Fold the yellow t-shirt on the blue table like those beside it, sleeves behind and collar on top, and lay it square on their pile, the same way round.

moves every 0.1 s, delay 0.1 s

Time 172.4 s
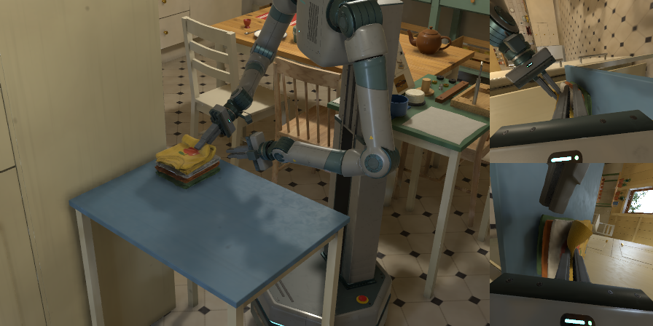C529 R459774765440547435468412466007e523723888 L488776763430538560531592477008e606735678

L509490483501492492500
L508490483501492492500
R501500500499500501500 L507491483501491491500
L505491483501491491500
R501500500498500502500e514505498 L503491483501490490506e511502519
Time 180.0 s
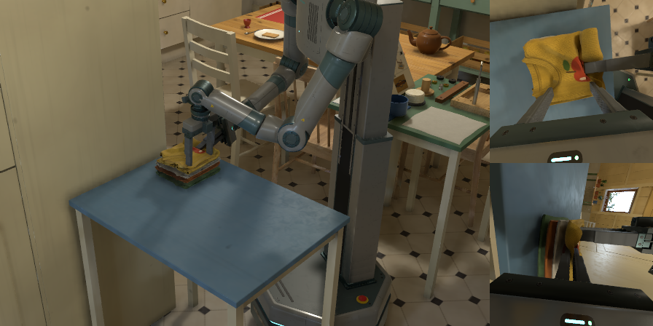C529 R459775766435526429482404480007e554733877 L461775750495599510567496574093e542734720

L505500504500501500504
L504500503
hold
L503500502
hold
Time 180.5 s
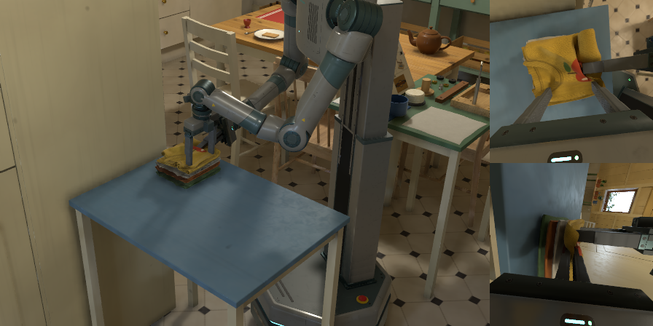C529 R459775766435527429482404480007e554732877 L462775751494599509567497574101e543734720

hold
L502500500
L501500499501500499497
L499500497
L498500496501500499497
L497500495
L496500494500501500497
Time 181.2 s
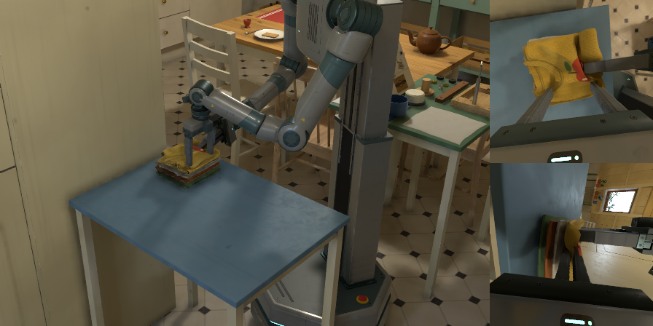C529 R459775766435527429482404480007e554732877 L461775750495599510567496574095e542734720

L495500493
L495500493500500500497
L496500494
L497499495
hold
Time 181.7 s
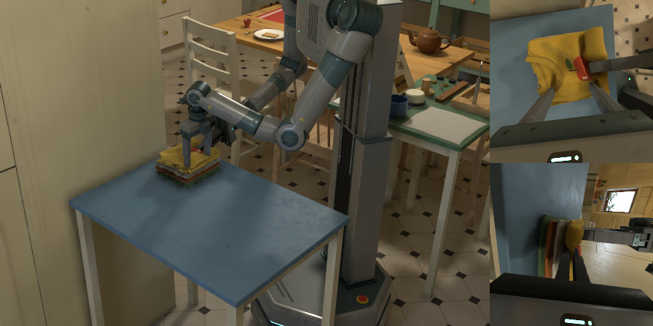C529 R459775766435527429482404480007e554732877 L459776748495599510567496574089e540733719

hold
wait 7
L500497499
L500494498
L500491498
L500490498
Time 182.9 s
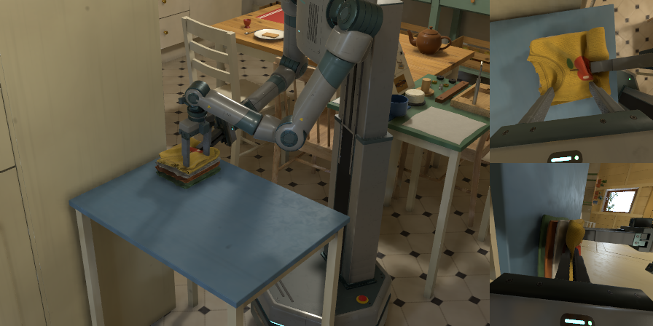C529 R459775766435527429482404480007e554732877 L459775748495599510567496574089e540733719

L499490498500503500500
L498490497500506501490e492496492
L496489496499510501491e489495488
L496489495499513501489
L495490495499516500500
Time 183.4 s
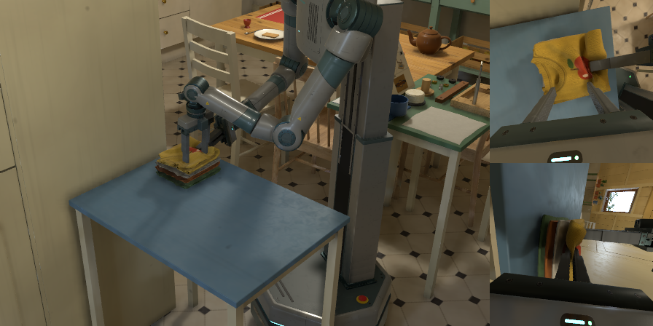C529 R459775766435527429482404480007e554732877 L458771747495599510571497570080e537732717

L495491496499517500485
L494493497499518500500
L494495498499519500490
L494497498499520501500
L494497499499520501490
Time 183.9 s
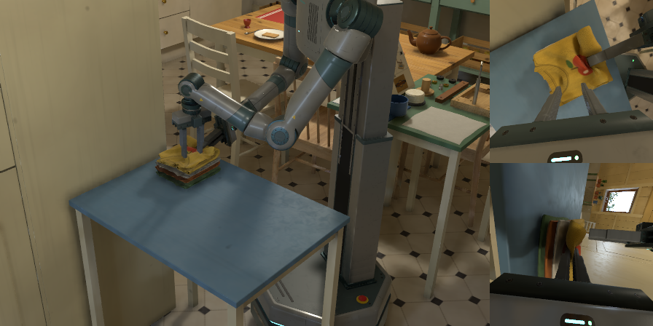C529 R459775766435527429482404480007e554733877 L455768745497600509587498550051e532729712

L493498499498520501500
L493498499498521500490
L492498500498522500500e484488488
L493498500499522500490e485488488
L493498501499522501500e486488489
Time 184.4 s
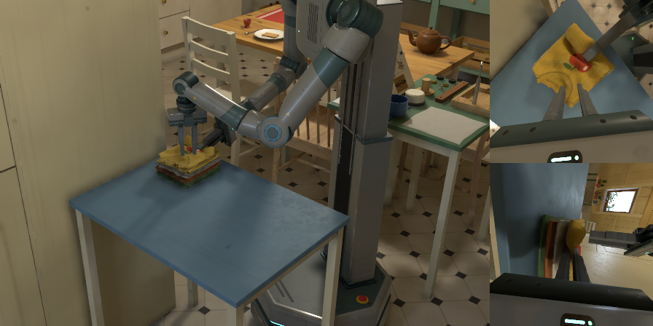C529 R459775766435527429482404480007e554733877 L452767745499600506598500521031e526725708

L493498500499522501490
L493498500499522501500
L494499499499521501500
L495499500499521501500
L496499500499521500500
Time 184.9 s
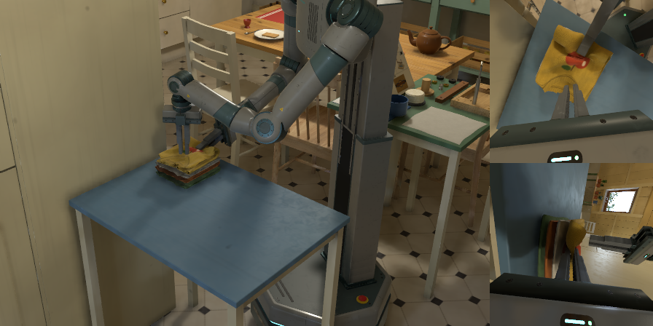C529 R459775766435527429482404480007e554732877 L448767746500600505599501488011e521720704

L495499499498521500500
L496500499498520500500
L496501499499519501500
L496501499499519501500
L496502498499518501500
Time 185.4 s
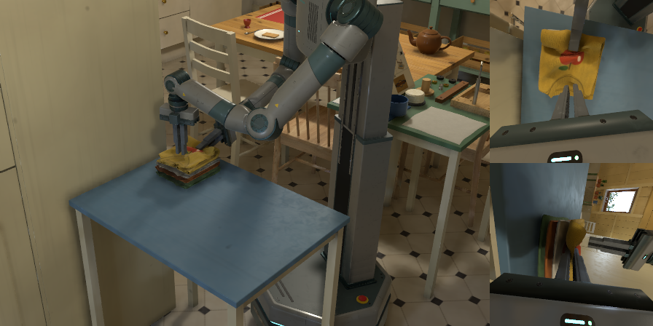C529 R459775766435527429482404480007e554732877 L446767746501600502591500458011e516717701

L497502498499518501500
L497503498499516500500
L498502499499515500500
L498501499499510500500
hold
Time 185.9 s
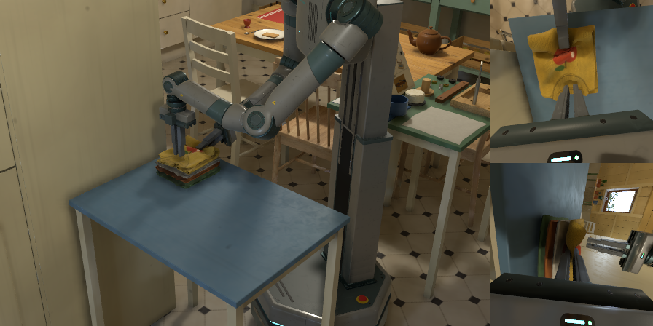C529 R459775766435527429482404480007e554732877 L444768745500600500577500437011e514714699

hold
hold
L502500498
L503500496501500500504
L503501494
L503502493500500500505
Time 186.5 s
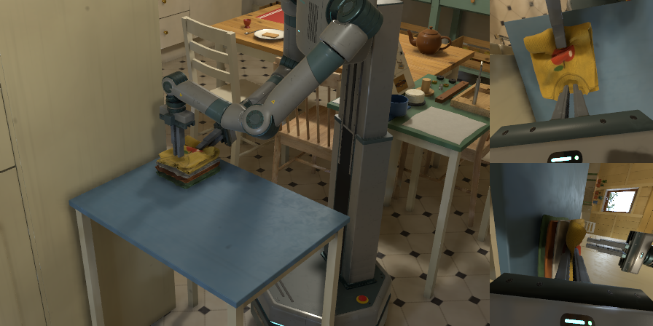C529 R459775766435527429482404480007e554732877 L444769745500600500574500433014e514714699

L503504493e502500492
L504506493500500501504
L504508493
L503510494
L502512495
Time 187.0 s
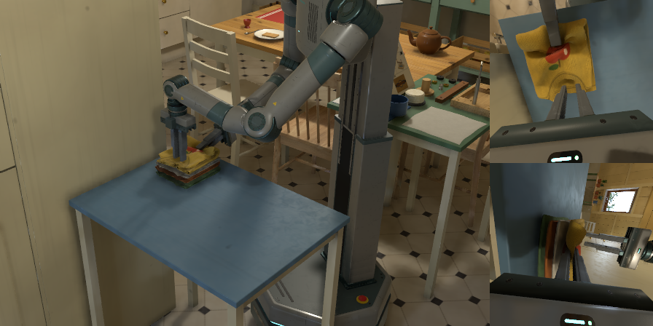C529 R459775766435527429482404480007e554733877 L445771742500600500574500433023e515714696

L502512497
L502511498
L501508499500500500503
L500505499
L499502499500500500504
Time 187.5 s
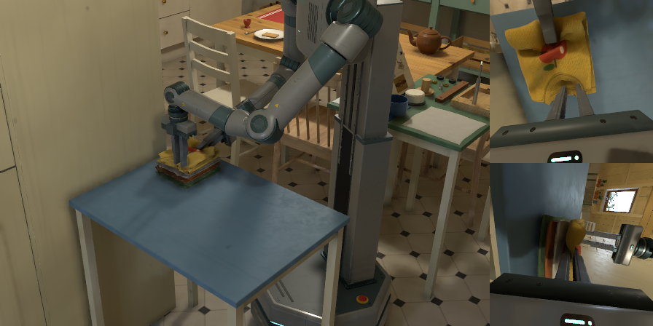C529 R459775766435527429482404480007e554733877 L445776740500600500574500433024e517716695

L498500499
L498500498500500500503
L497500498
L497500498500500500503
L496499498
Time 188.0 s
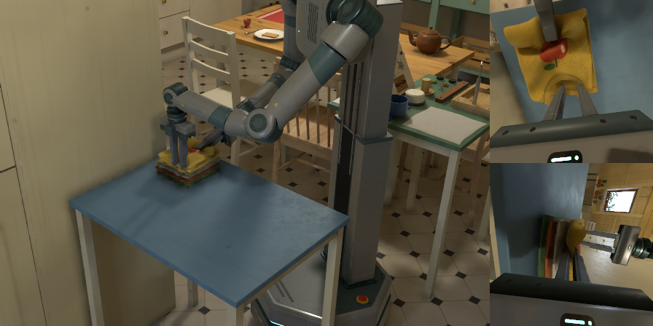C529 R459775766435527429482404480007e554733877 L444777740500600500574500433031e516715696

L496499498500500500503
L496499498
L497500498
L497500498
L498500499500500501503
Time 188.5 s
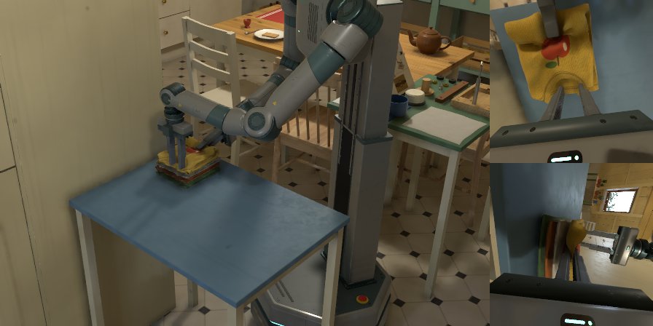C529 R459775766435527429482404480007e554733877 L442777740501600500574499433037e515714697

L499499499
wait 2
L500500499
L500501499
R501501500 L501502499
L501502499
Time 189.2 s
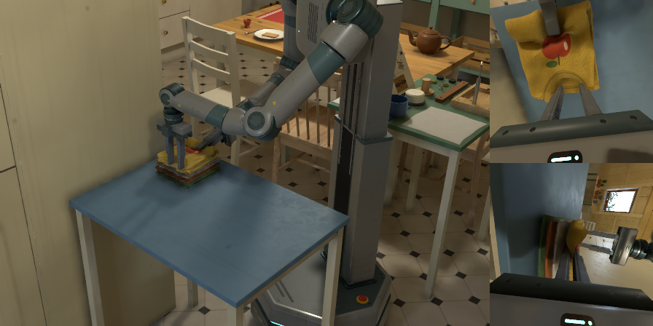C529 R459775766435527429482404480007e554733877 L441777740500600500574500433040e514714697

R502500501500500500500
R502500502
R503499503
R503499503500500500500
R504499503
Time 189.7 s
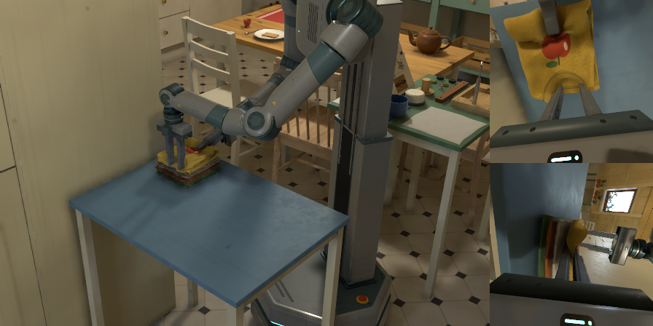C529 R459775766435526429482403481007e555732877 L441777740500600500574500433040e514714697

R503499502499500501500
hold
hold
hold
hold
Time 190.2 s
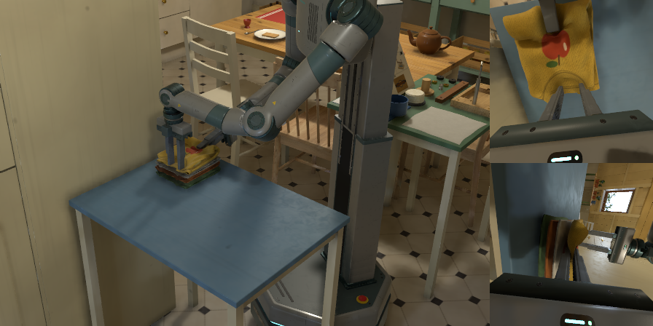C529 R460775767435525428483403482007e557733876 L441777740500600500574500433040e514714697

R502499500501500499506
R502498500501500499512
R502499500
R502499500
R502498500
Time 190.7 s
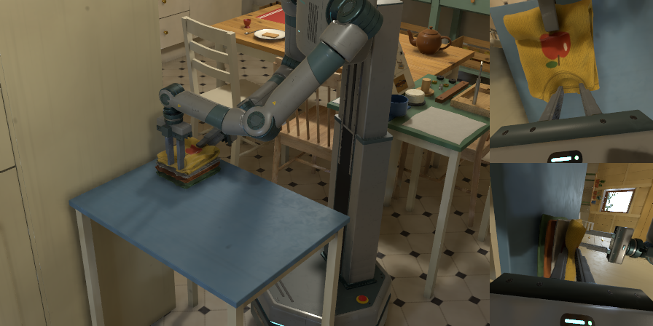C529 R460774767435525428483403481018e556732877 L441777740500600500574500433040e514714697

R502498501
R503498502
R505499504
R507499506501500499500
R509499507
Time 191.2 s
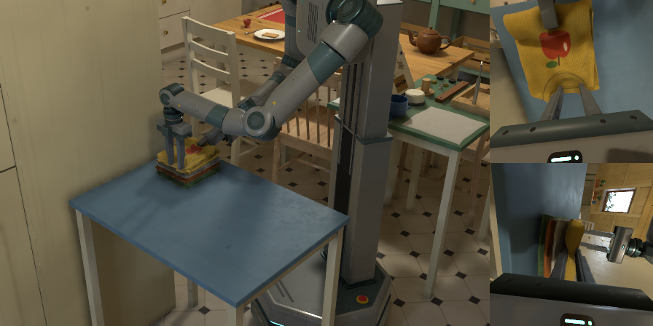C529 R461773768435526428483403481019e556732879 L441777740500600500574500433040e514714697

R510500509502500499500
R511500510502500498500
R511500511503500498500e496490517
R512500512503500497500
R513500512504500497500
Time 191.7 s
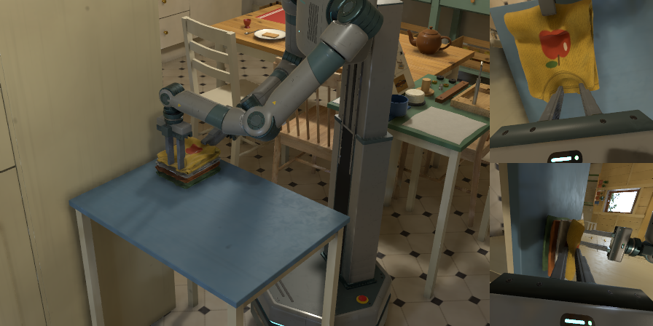C529 R465773772436529429481404478019e557729883 L441777740500600500574500433040e514714697

R513500513504500497500
R511497511504500497500
R510496509504500497500
R508495508504500497500
R508496507504500496500
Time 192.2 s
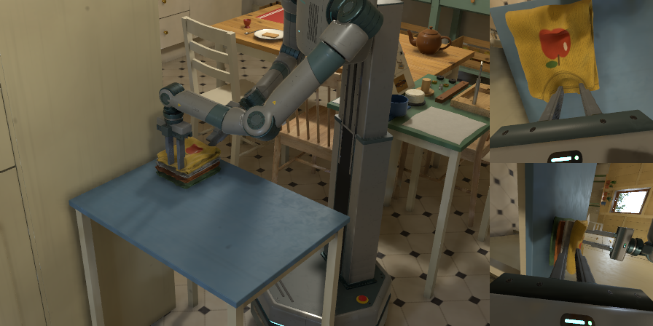C529 R469773777437536431476407473019e555724892 L441777740500600500574500433040e514714697

R507496507503500497500
R507496506503500497500
R506496505503500498500
R505496503502500498500
R503498502
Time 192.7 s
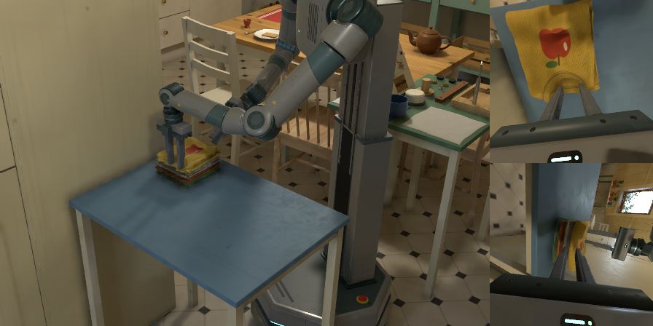C529 R472771780439542433472409469019e550719897 L441776740500600500574500433040e514714697

R502499501501500499500
R501499500
hold
hold
hold
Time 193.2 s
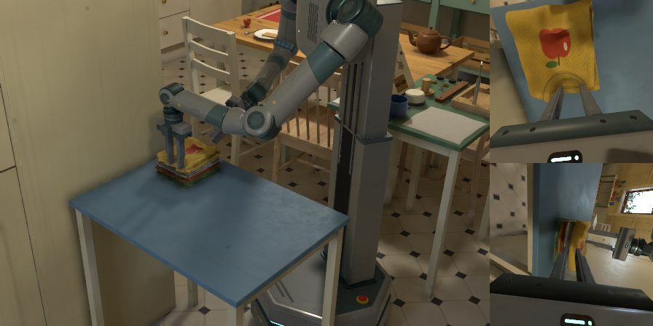C529 R472771780439544434470410468019e548718899 L441776740500600500574500433040e514714697

L501497499
L501491499
L501485500
L502481502500500500506
L505479506
L507480510500500500511
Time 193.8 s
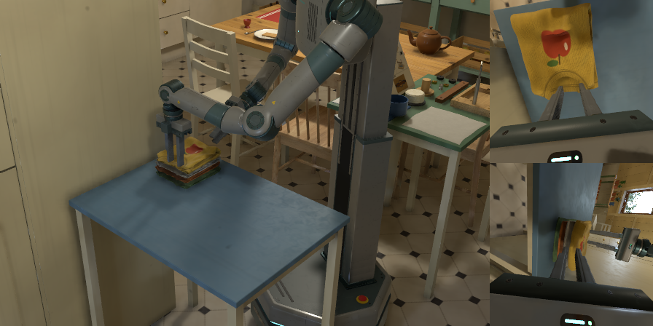C529 R472771780439544434470410468019e548718899 L441773740500600500574500433046e514713696

L510481514
L512483518500500500509
L514484521
L516486524500501500508
L517488525
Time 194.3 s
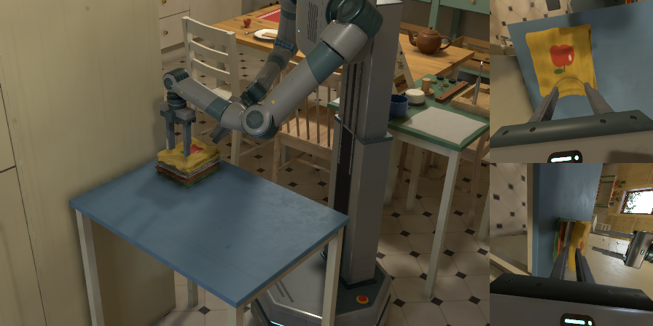C529 R472771780439544434470410468019e548718899 L445765746500600500574500433066e514713699

L518490525500500500508e500502510
L517492525e497499506
L517495524501500500505e495496502
L517498523e494495500
L517501522e494494499
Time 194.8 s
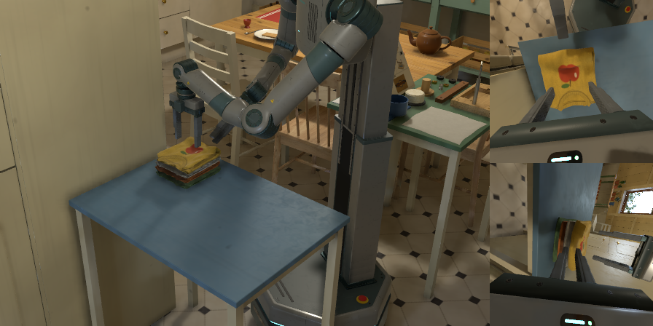C529 R472771780439544434470410468019e548718899 L452761757500600499574500433087e513714702

L517504520e493493498
L516507518500500499503e494494498
L514509516e497497501
L512510514
L512510513
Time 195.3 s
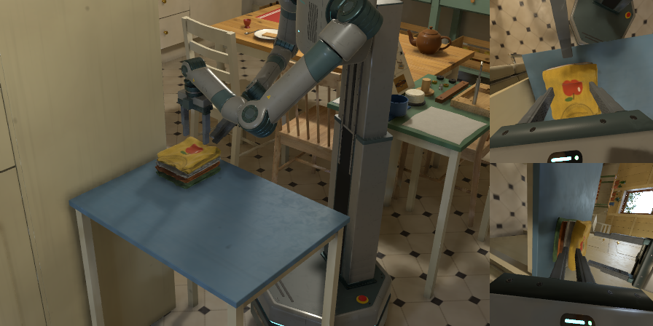C529 R472771780439544434470410468019e548718899 L458763765500600499574500433090e511712701

L511509511
L508508507
L504508503
L502508500
L501508500
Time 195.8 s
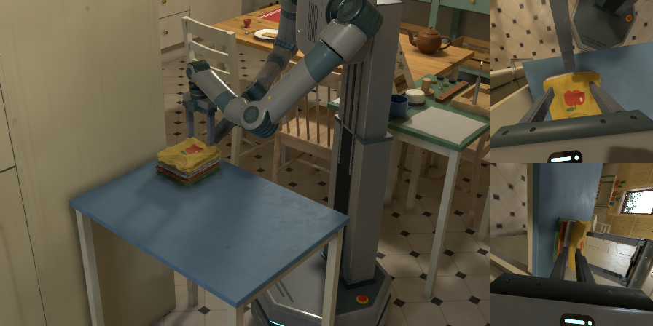C529 R472771780439544434470410468019e548718899 L462768770500600500574499433090e513714704

L501509500
L502510500
L502510500
L502510500
L501510500
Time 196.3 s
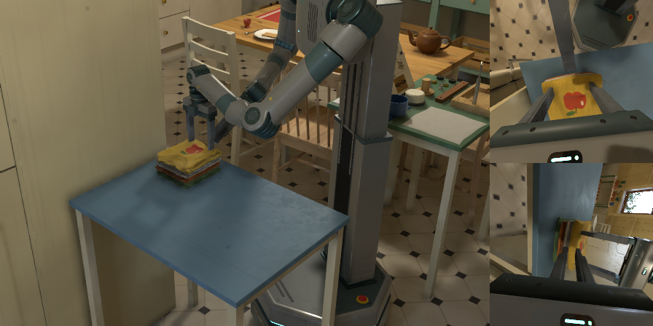C529 R472771780439544434470410468019e548718899 L462772770501600500574499433090e514715705

L502509500
L502508500
L502507500
hold
hold
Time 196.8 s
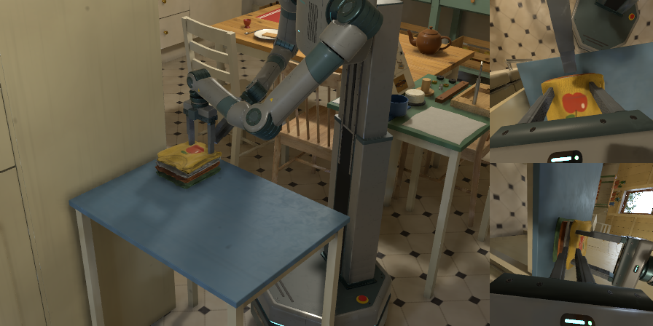C529 R472771780439544434470410468019e548718899 L462776770500600500574500433090e515716705

hold
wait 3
L502500499
L502496499
L501491498
L501486498
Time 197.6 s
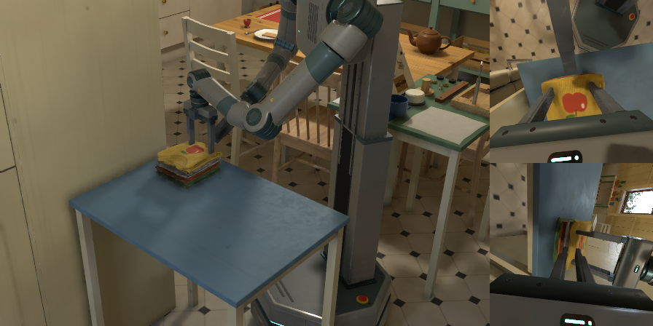C529 R472771780439544434470410468019e548718899 L462775770500600500574500433090e515716705

L500482498
L500480497
L499479497e493492495
L499480496e492492495
L499482495e491490493
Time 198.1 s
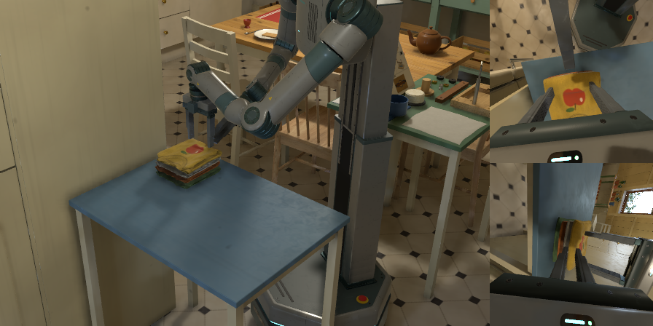C529 R472771780439544434470410468019e548718899 L462768770500600500574500433090e514715704

L499484495e491490492
L499486496e490488491
L499490496e491489492
L500494498e494492495
hold
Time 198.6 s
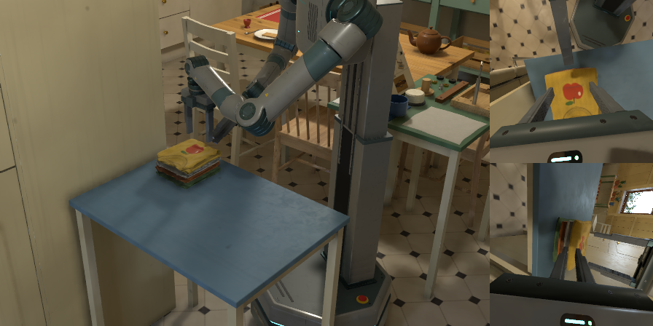C529 R472771780439544434470410468019e548718899 L460762768500600500574500433090e510710701

hold
hold
R502499501 L502496499501500501503e498497496
R503499503 L503494498501500501504e497495492
R505498505 L504491496501500502500e496493488
R506498506 L505489495502500502504e496492486
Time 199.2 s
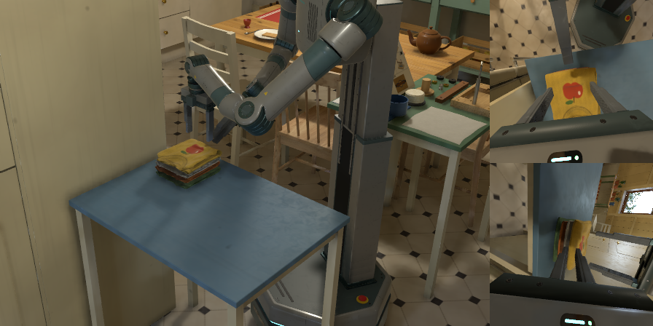C529 R473771781439544434470410468019e549718899 L461761768500600500574500433094e509709699

R507498507499500501500 L506487495502500502500e497491483
R507498509499500501513 L508487494502500502503e498492482
R509498510 L510486492503500503500e500494481
R509497511500500501514 L511485491503500503505e501493477
R510497512 L513484489503500503500e504494476
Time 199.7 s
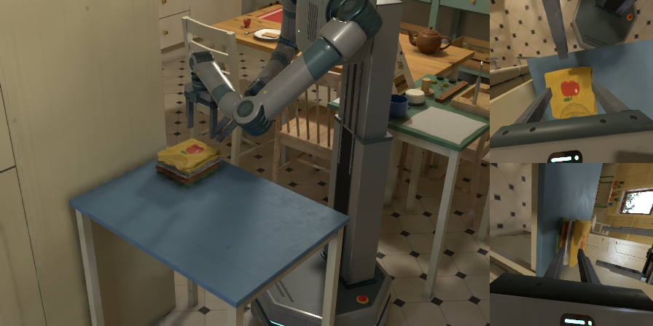C529 R475771784439543433471410468032e553716901 L463756766496600503574505433101e508705692

R510497513500500501513 L515484488503500503505e507497476
R510497514 L518485486504500504500e510500475
R511497514499500500514 L520485484504500504505e510497471
R511496514 L522486482504500504500e512497469
R512496514499500501514 L523487480504500504504e515498469
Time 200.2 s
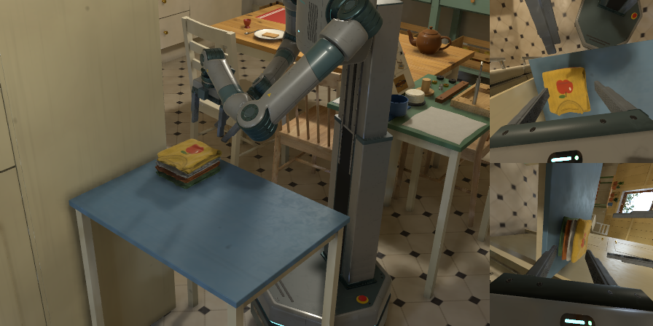C529 R479770790439542433472409469073e559712905 L469750760490599508574513433116e511704681

R512497514 L525489479504500503500
R511497514500501501513 L526490478503500503505
R511496514 L528491478503500503500
R511497514500501500514 L528493477503500504503
R510497513 L528494477503500504500
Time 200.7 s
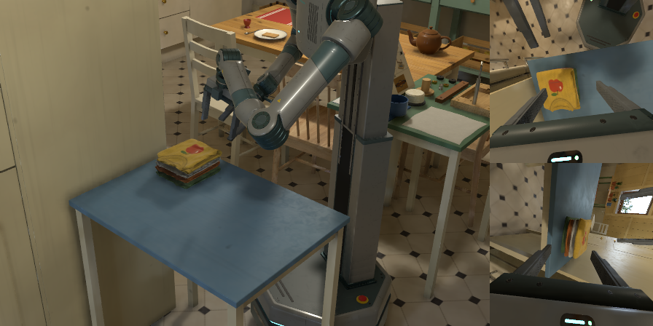C529 R484768796439542433472409469100e568708907 L479745751485598514573520434125e519705667

R509497513499500501513 L528495477503500503500
R509497511 L527496478503500503500
R509498511 L525497479503500502500
R508498509 L524498481502500502500
R506498507 L521499483502500502500e524496477
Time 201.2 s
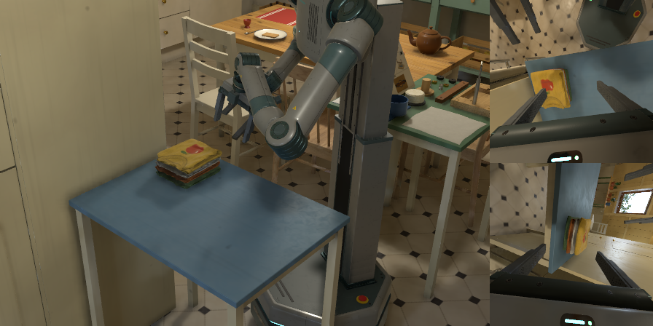C529 R487767802439541432473409470127e576704908 L490743742479596518571528436128e532706654

R505498506 L518499486
R504498505 L514499488501500501500
L510499493
R502499502
hold
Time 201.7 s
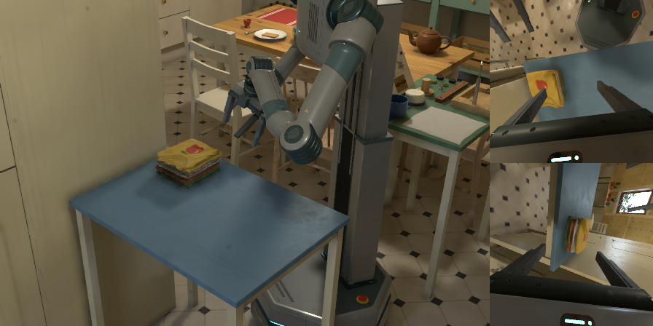C529 R489767804438540432473409470127e579702909 L497743736477595520571530436128e540705647

hold
hold
hold
hold
hold
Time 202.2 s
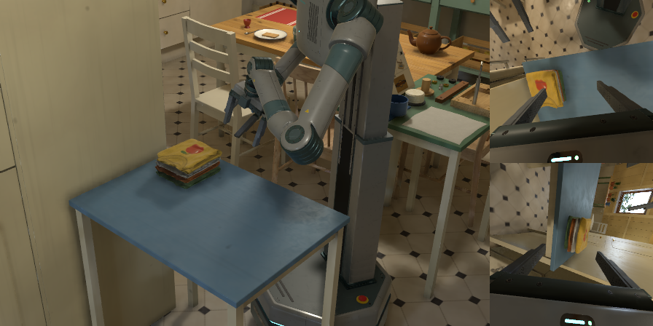C529 R489767805438540432473409470127e580702909 L498743736477595520571530436128e540705646

hold
hold
hold
hold
hold
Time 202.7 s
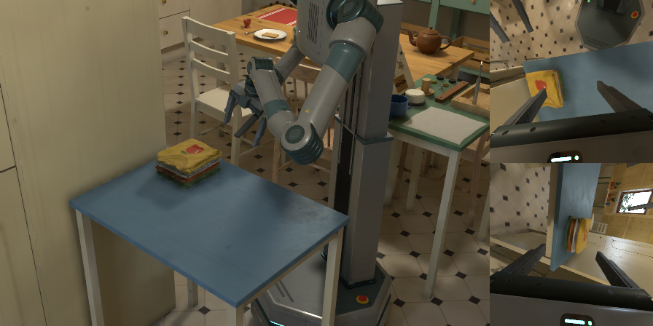C529 R489767805438540432473409470127e580702909 L498743736477595520571530436128e540705646

done
